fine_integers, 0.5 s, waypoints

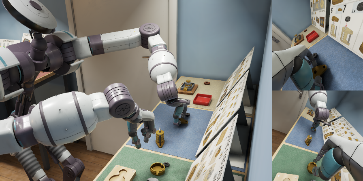R 751 -87 154, 1 1 -100, 17 98 2, 11, tips 21 36 153, 23 80 155, 8 55 93. L 715 340 7, -1 2 -100, 7 -100 -2, 20, tips 24 -29 134, 25 -85 135, 9 -54 81. Camera 1203 -790 726, -51 76 -40, 84 54 -5
75070,-8684,15375,2712,31199,232,1135,2146,3557,15296,2314,8004,15458,831,5461,9288,71473,33974,665,-31162,-1079,81,1979,2435,-2942,13405,2548,-8512,13544,885,-5411,8081

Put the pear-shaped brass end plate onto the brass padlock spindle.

75008,-8696,15449,2712,31191,233,1142,2134,3566,15295,2293,8034,15458,900,5453,9254,71607,26897,8731,-30156,7980,-46,488,2608,-4688,12774,2843,-6946,12850,885,-5511,7881
